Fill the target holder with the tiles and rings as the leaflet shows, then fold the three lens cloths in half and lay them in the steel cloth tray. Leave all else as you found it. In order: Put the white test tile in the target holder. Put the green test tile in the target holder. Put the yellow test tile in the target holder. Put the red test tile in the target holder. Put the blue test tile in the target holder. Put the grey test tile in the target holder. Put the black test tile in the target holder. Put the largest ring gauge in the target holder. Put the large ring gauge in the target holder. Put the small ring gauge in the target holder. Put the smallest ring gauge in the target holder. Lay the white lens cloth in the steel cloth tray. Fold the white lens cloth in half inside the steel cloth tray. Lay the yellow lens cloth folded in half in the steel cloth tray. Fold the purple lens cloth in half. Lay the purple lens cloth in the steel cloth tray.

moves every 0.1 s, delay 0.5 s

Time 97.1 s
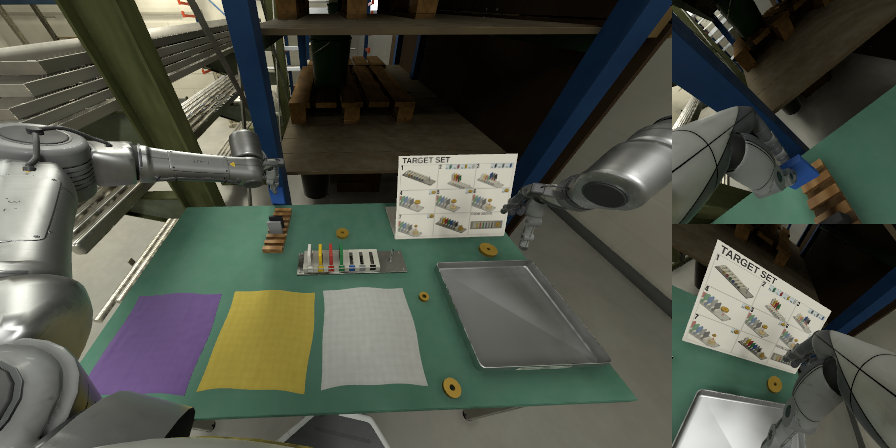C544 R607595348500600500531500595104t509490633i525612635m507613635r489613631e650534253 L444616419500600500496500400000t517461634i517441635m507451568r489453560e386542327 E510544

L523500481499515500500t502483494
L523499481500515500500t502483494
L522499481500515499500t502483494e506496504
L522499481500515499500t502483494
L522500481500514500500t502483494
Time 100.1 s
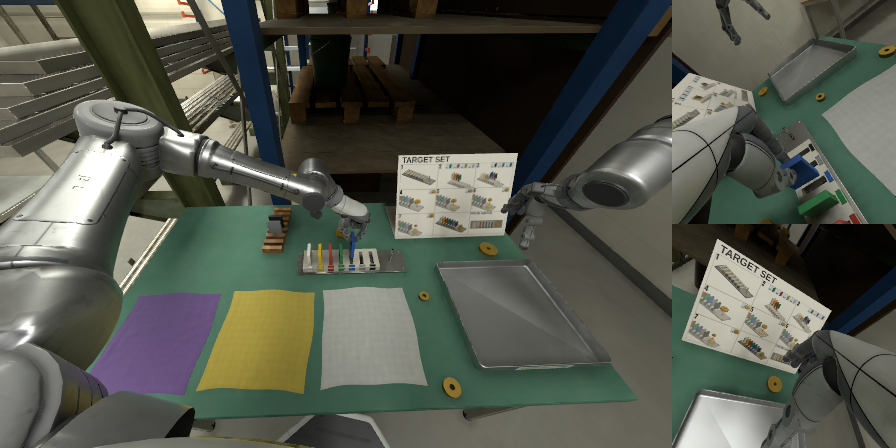C544 R607594348500600500531500595104t509490633i525612635m507613635r489613631e650534253 L512628366500600499400500497000t517461634i517441635m507451568r489453560e412541340 E510544

Lt502483494
Lt502483494
Lt502483494
Lt502483494
L498500499501498499500t502483494
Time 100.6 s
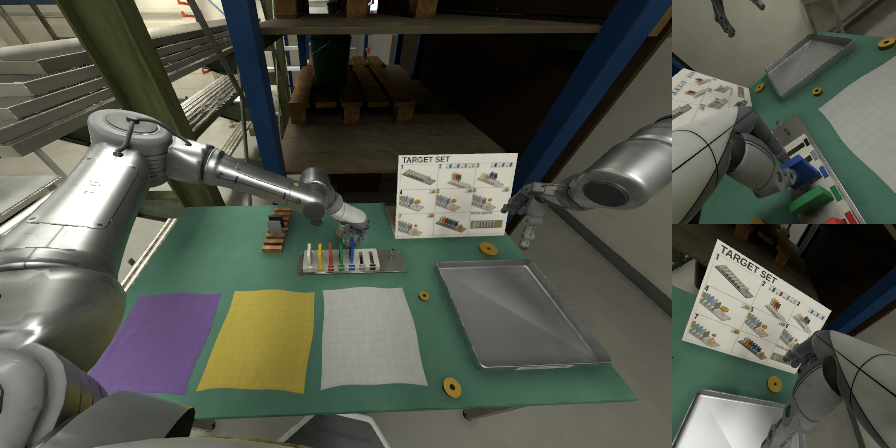C544 R607594348500600500531500595104t509490633i525612635m507613635r489613631e650534253 L512632366500600499400500497000t517461634i517441635m507451568r489453560e412543341 E510544

L498501499501497499500t502483494
L498502498500498499500t502483494
L499501499t502483494
L499501499t502483494
L499502499t502483494
L499502498t502483494
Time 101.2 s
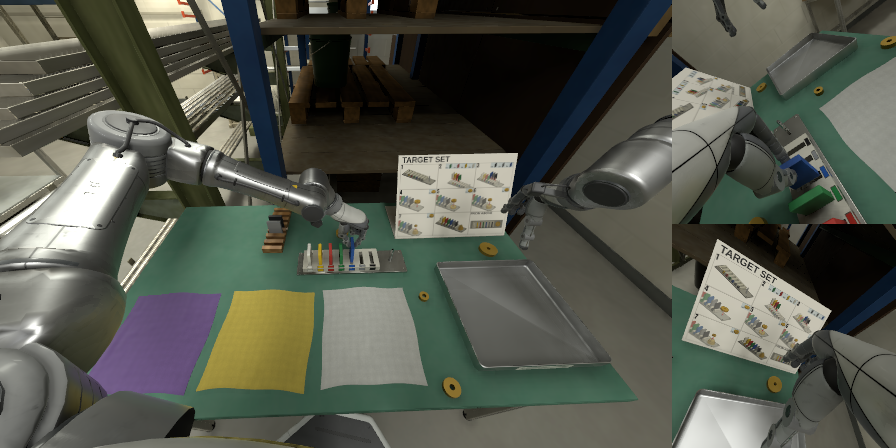C544 R607594348500600500530500595104t509490633i525612635m507613635r489613631e650534253 L512632366500600500400500494000t517461634i517441635m507451568r489453560e411543340 E510544

L499502498t502483494
L499503499t502483494
L499504499t502483494
L499504499t502483494
L499505499t502483494i503516494
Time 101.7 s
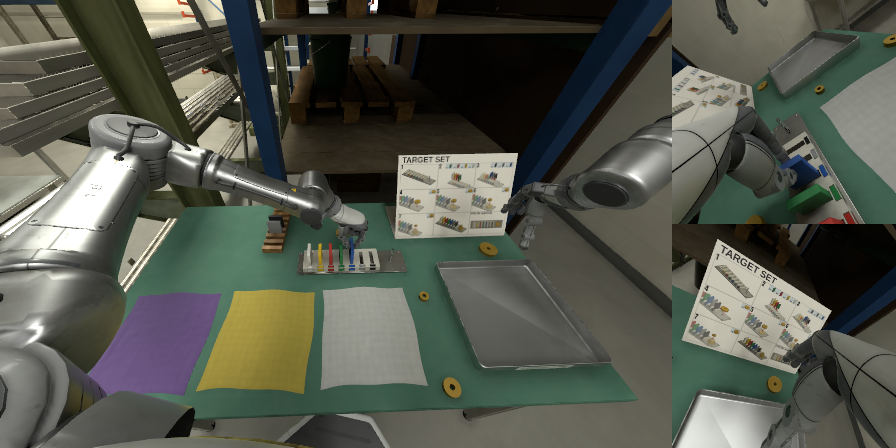C544 R607594348500600500531500595104t509490633i525612635m507613635r489613631e650534253 L512633366501600500400501494000t517461634i517441635m507451568r489453560e411544340 E510544

L499505499t502483494
L499504499t502483494
L499504499t502483494
L499504498t502483494
L499503498t502483494
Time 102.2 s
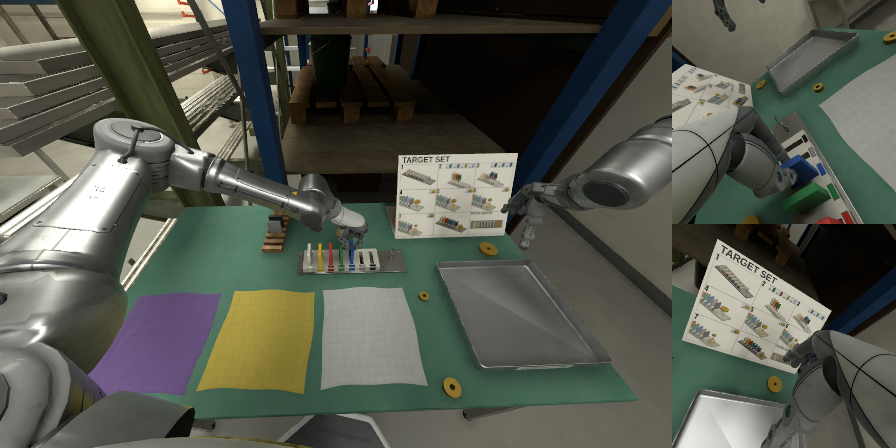C544 R607594348500600500531500595104t509490633i525612635m507613635r489613631e650534253 L512636366501600499400501494000t517461634i517441635m507451568r489453560e411546341 E510544

L499501499t502483494
L499500499t502483494
Lt502483494
Lt502483494
Lt502483494
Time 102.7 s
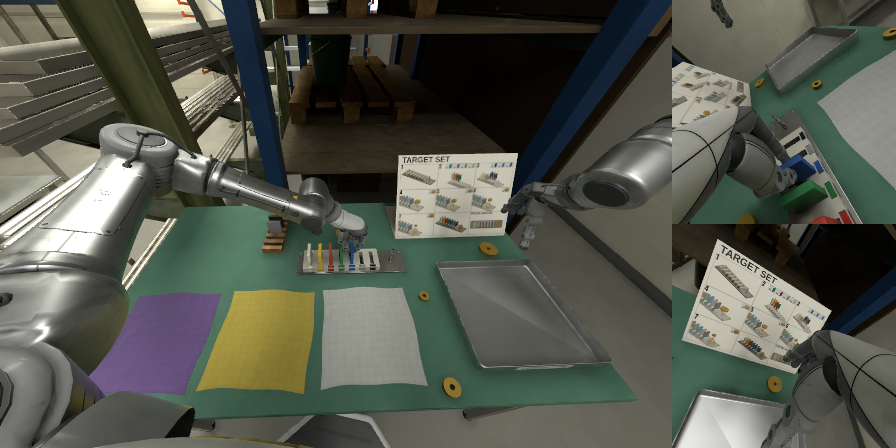C544 R607594348500600500531500595104t509490633i525612635m507613635r489613631e650534253 L512639366501600499400501494000t517461634i518441636m507451568r489453560e412548341 E510544

Lt502487496i502513495
Lt500496499i500504499
Lt500501500i500499500
hold
Lt500501500i500499500
hold
Lt500503500i500497500
Lt499504499i499496499
Li500496499
Lt500501500i499496500m500501505r500502505
Lt500499501m500501504
L499497499r500501506
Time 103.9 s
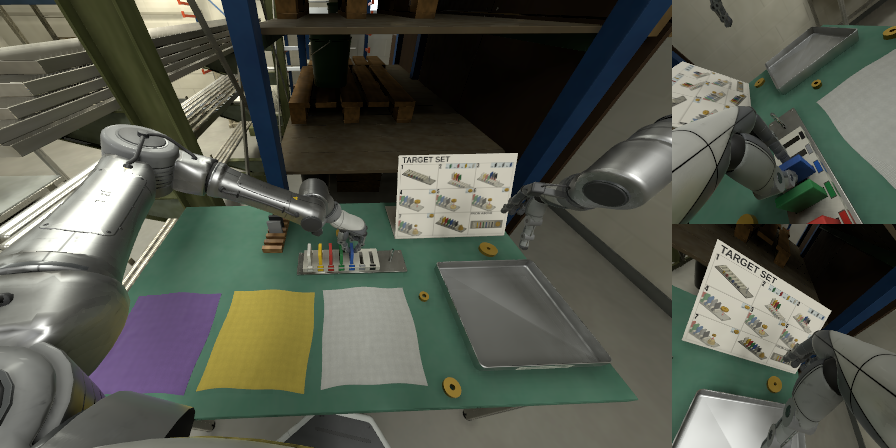C544 R607594348500600500531500595104t509490633i525612635m507613635r489613631e650534253 L512639366501600499400501494003t516464634i518438636m507451568r489453560e412548341 E510544

L499494499m500500507r500501505
L499491499r500501505
L499489498m500500505
L499487498m500500502r500501502
L499487499m500500502e501489500
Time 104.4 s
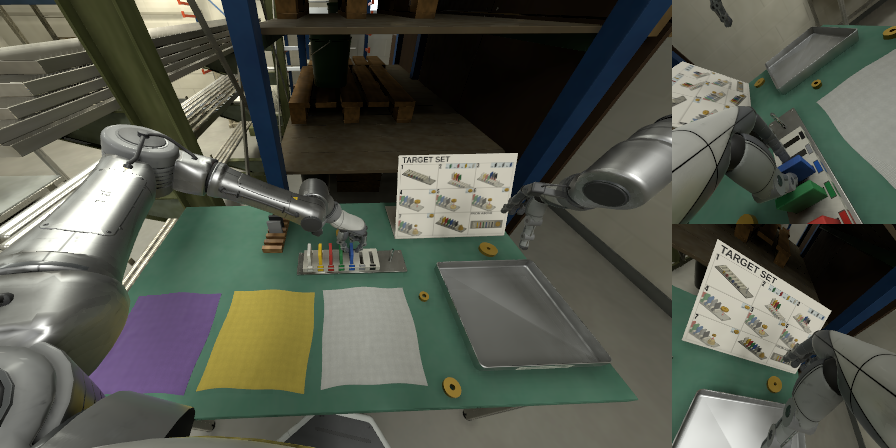C544 R607594348500600500531500595104t509490633i525612635m507613635r489613631e650534253 L512639366501600499400501494007t516466634i517433636m507453571r489455565e412548341 E510544

L499490499r500500501
L499493499m499500502r500500501
hold
hold
hold
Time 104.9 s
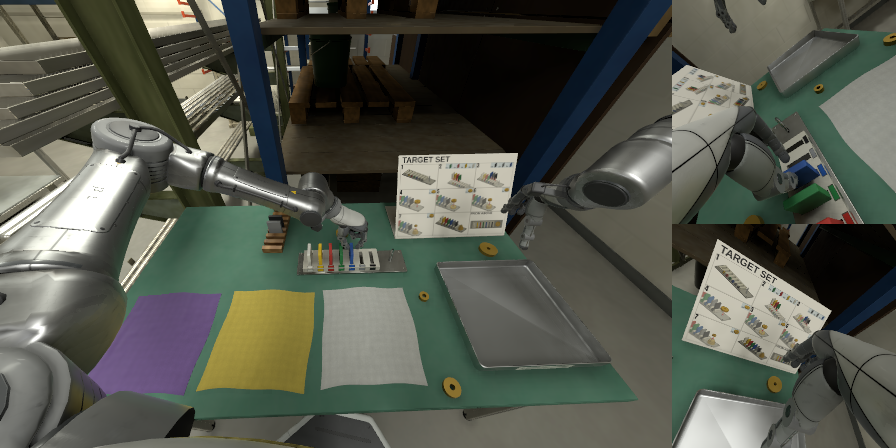C544 R607594348500600500530500595104t509490633i525612635m507613635r489613631e650534253 L512633366501600500400501494007t516466634i517433636m507453578r489456571e411544340 E510544

hold
hold
L499500498
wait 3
L495497501500497500500t500501500i500499500
L490494503500494500500
L482489506500490500500i499499500
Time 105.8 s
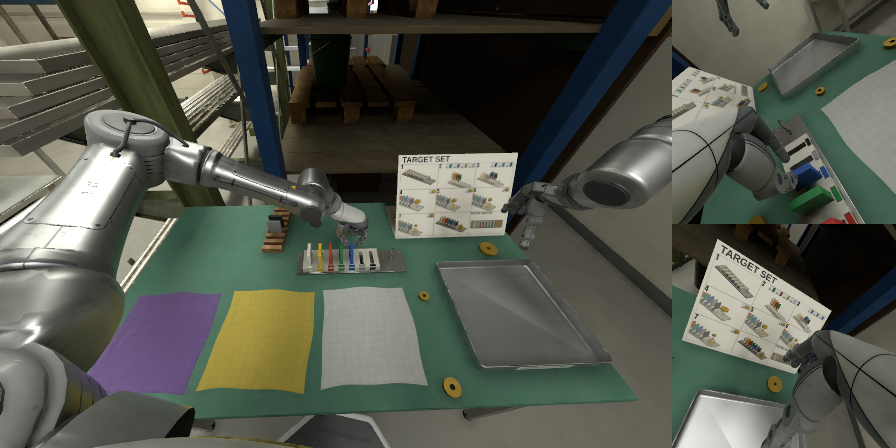C544 R607594348500600500531500595104t509490633i525612635m507613635r489613631e650534253 L512631366501600500400501494007t516466634i517433636m506453580r489456571e411543340 E510544

L476486508501486500500
L473485510501484500500
L473487510500484500500
L473490511500484500500
L473494511500483500500
L473497510500483500500
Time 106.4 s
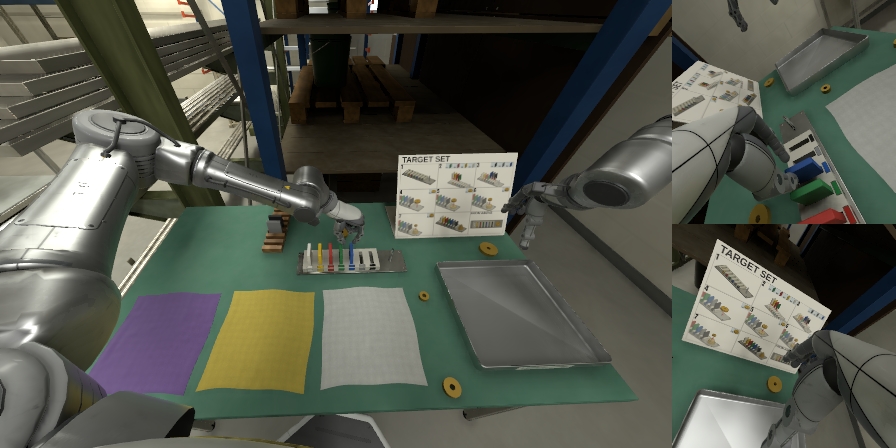C544 R607594348500600500530500595104t509490633i525612635m507613635r489613631e650534252 L506628368501600500402501482008t516467634i517432636m506453580r489456571e403542337 E510544

L473499510500484500500
L472500511500484500500
L473499511500484500500
L473500510500484500500
L473499510501483500500e488503491
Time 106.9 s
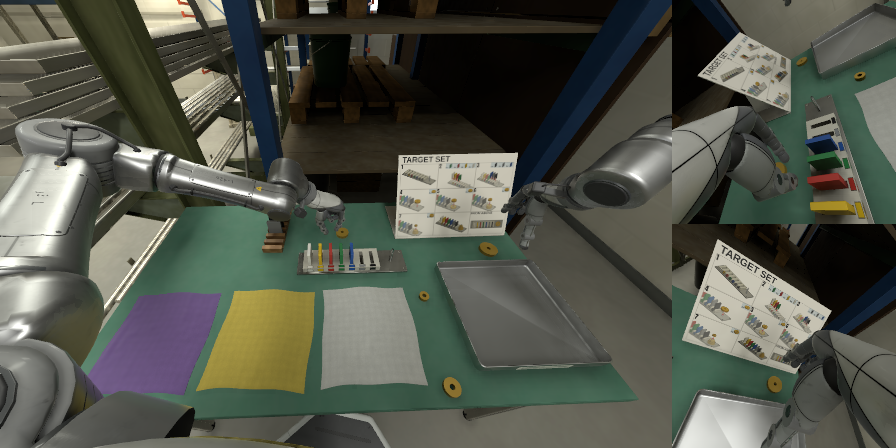C544 R607594348500600500530500595104t509490633i525612635m507613635r489613631e650534253 L492623375501600500412500453008t516467634i516432636m506453580r489456571e391544330 E510544

L473500511501483500500
L474500511500484500500
L473500511500484501500
L473499510500484501500
L474499510500484500500
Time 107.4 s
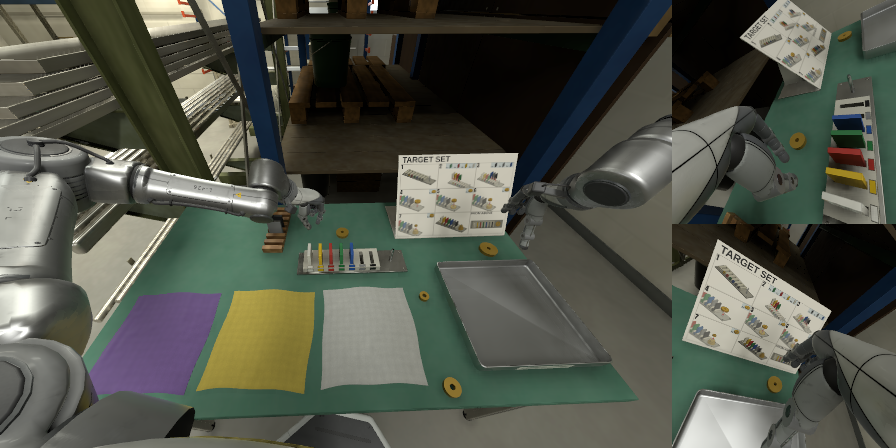C544 R607594348500600500530500595104t509490633i525612635m507613635r489613631e650534253 L478623381501600500430500428008t516467634i516432636m506453580r489456571e382547324 E510544

L473499511501483500500
L473499511501483501500
L474499510500484501500
L474499510500484500500e497500498
L473501511500484500500e498499499
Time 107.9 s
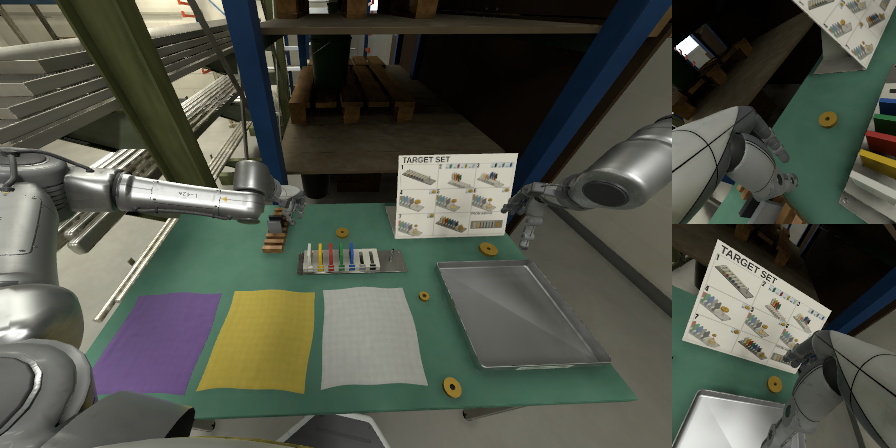C544 R607594348500600500530500595104t509490633i525612635m507613635r489613631e650534253 L464623387501600500455500411008t516467634i516432636m506453580r489456571e377549320 E510544

L475506510500485501500
L480513508500488501500
L489518504501493500500
L496520500501497500500
L499515499i501500500
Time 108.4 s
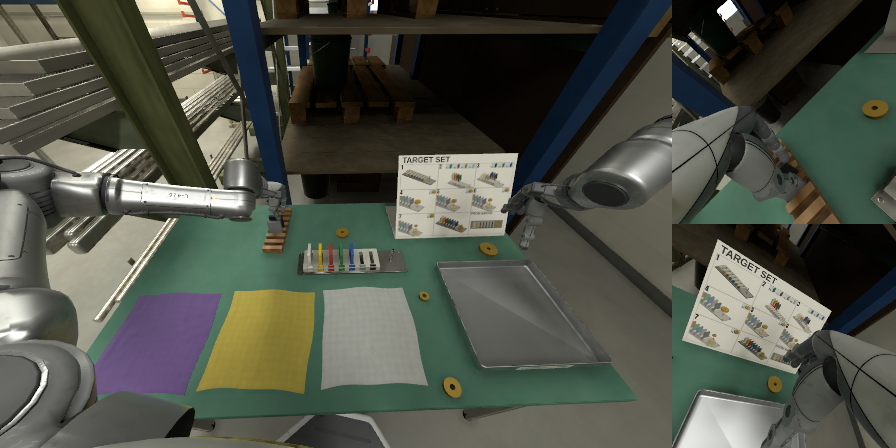C544 R607594348500600500531500595104t509490633i525612635m507613635r489613631e650534253 L449623394501600500485500401008t516467634i516432636m506453580r489456571e374549317 E510544

L500510499
hold
Li499500500
hold
hold
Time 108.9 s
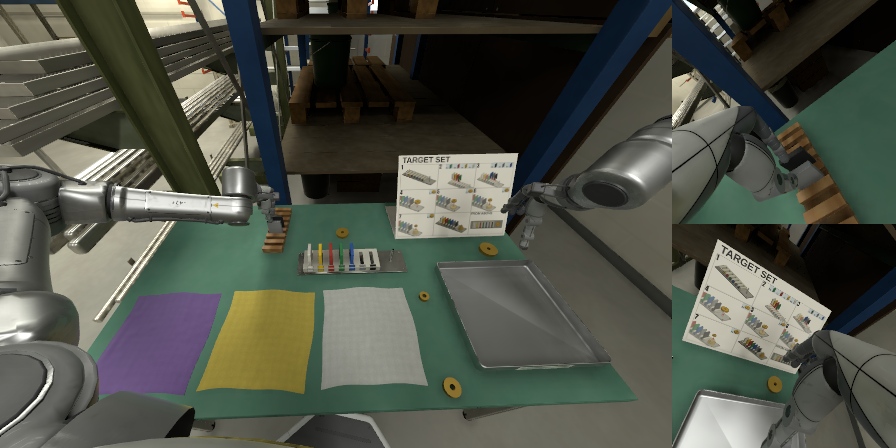C544 R607594348500600500531500595104t509490633i525612635m507613635r489613631e650534253 L442632397500600500500500400008t516467634i516432636m506453580r489456571e375554317 E510544

hold
L500500499
L500502499
L501503500499500500500
L501504500
L500504500
L500505499
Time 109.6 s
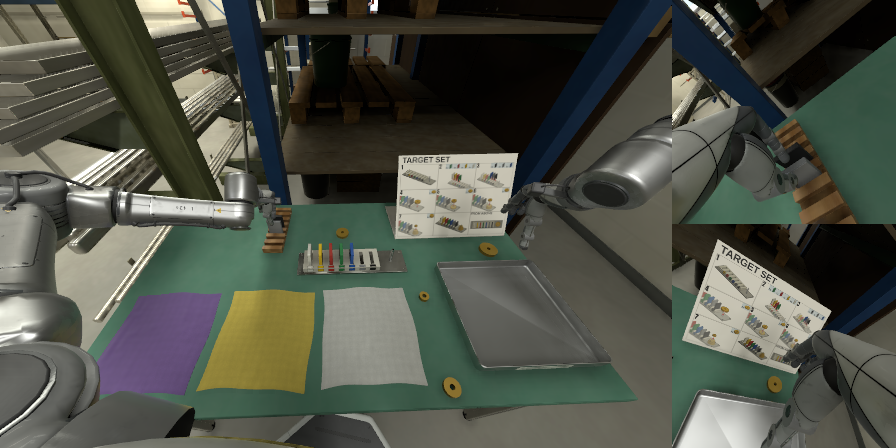C544 R607594348500600500531500595104t509490633i525612635m507613635r489613631e650534253 L442634397500600501500501400008t516467634i517432636m506453580r489456571e375555317 E510544

L500504498
L500504499
L500503499
L500502499
L499502499
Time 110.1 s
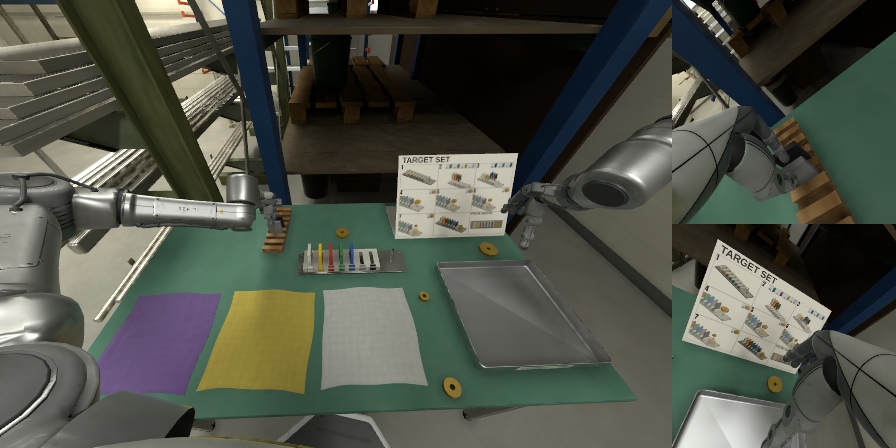C544 R607594348500600500531500595104t509490633i525612635m507613635r489613631e650534253 L442636397500600500500500400008t516467634i517432636m506453580r489456571e376557318 E510544

hold
hold
L500499499
hold
hold
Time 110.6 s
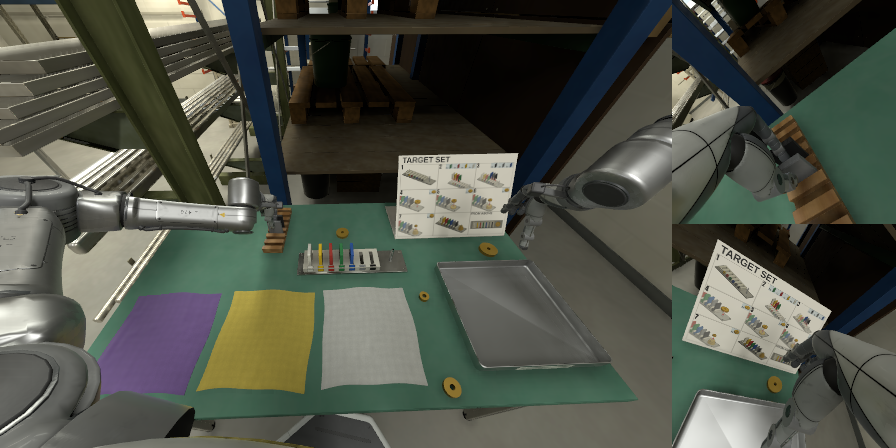C544 R607594348500600500531500595104t509490633i525612635m507613635r489613631e650534253 L442638397500600500500500400008t516467634i517432636m506453580r489456571e376558318 E510544

hold
hold
L500498499
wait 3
Lt500496500i500504500
Lt501495500i501506500
Lt501495500
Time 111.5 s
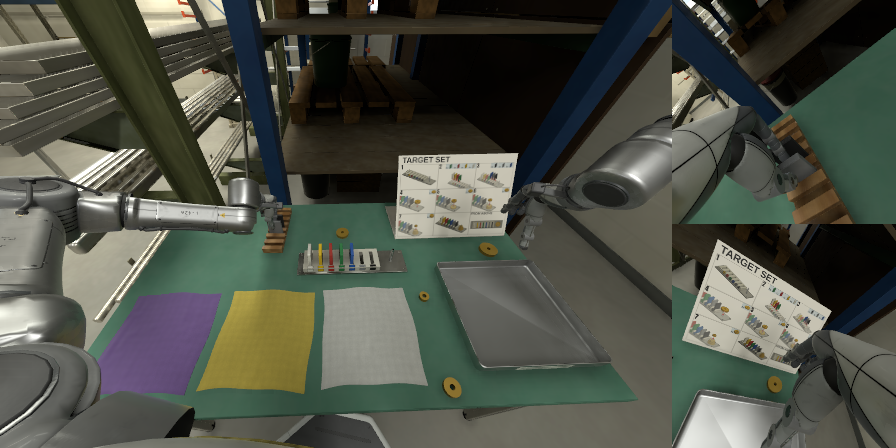C544 R607594348500600500531500595104t509490633i525612635m507613635r489613631e650534253 L443638397500600500500500400008t516467634i517432636m506453580r489456571e376558318 E510544

Lt501495500i501506500
Lt501495500i501506500
Lt500497499i500504499
L500500499t501490496i502510495m501500497r500500498
Lt502484494i503516493r500500497
Lt502483493i503516493m500500496r500500497
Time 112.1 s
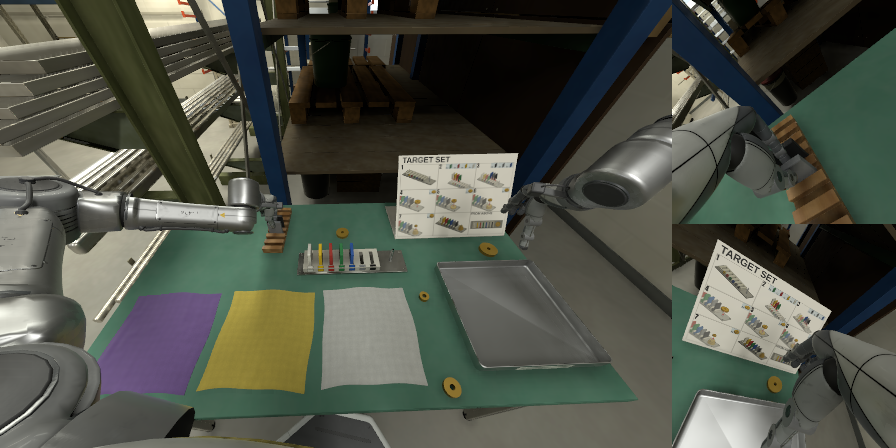C544 R607594348500600500531500595104t509490633i525612635m507613635r489613631e650534253 L443638397500600500500500400001t516462635i517437636m506453580r489456571e376558318 E510544

Lt501483494i502516494m500500497r500500497
Lt501484494m500500497r500500497
Lt502484495m500500497r500500497
Lt501484494i502517493m500500497r500500497
L500497499t501484494m500500497r500499497
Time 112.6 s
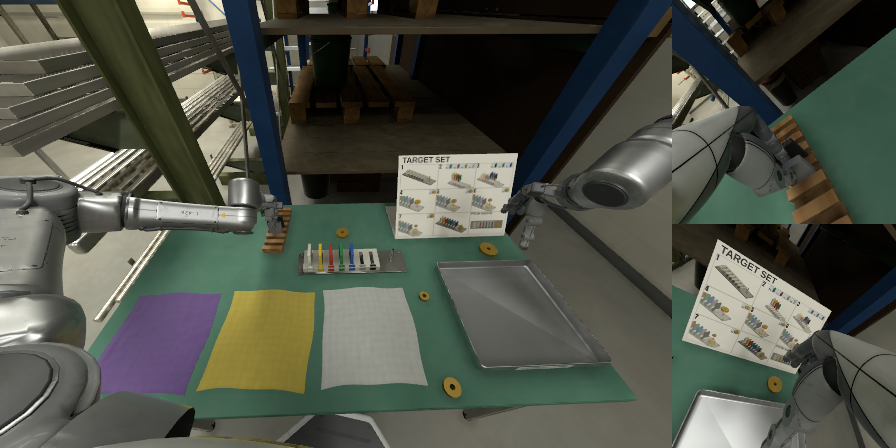C544 R607594348500600500531500595104t509490633i525612635m507613635r489613631e650534253 L443638397500600500500500400000t517460634i519440635m507453578r489456569e376558318 E510544

L500494499t502484494m500500497r500499497
L500487499t501484494m500500497r500499497
L500479499t501484494m500500497e499485500
L500472499t501484494m500499497r500499498
L500467499t501484494
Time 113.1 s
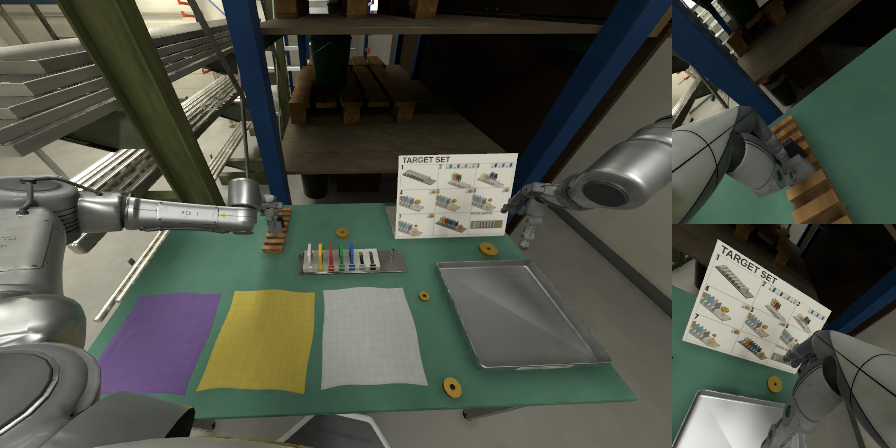C544 R607594348500600500531500595104t509490633i525612635m507613635r489613631e650534253 L443638397500600500500500400000t517460634i517440635m507453573r489456565e376558318 E510544

L500464499500501500500t501484495r499498499
L503464498500502500500t501484495
L508470496500505501500t501484495
L517480492500510501500t501484494
L523490490500513500500t501484494e504493504
